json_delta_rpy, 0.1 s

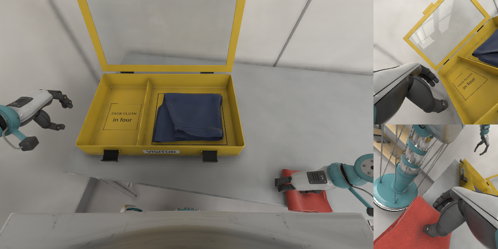R 229 -347 21, -1 -7 -100, 13 99 -7, 51, tips 15 14 124, 21 80 125, 4 80 125. L 401 360 203, 27 -2 -96, -96 7 -27, 50, tips 15 -14 124, 21 -79 125, 4 -79 126. Base. Head 0 58. Camera 119 0 604, 53 0 -85, 0 -100 0

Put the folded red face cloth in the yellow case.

{"right": {"thumb": {"thumb_x": -1.0, "thumb_y": -1.2, "thumb_z": 0.6}}}
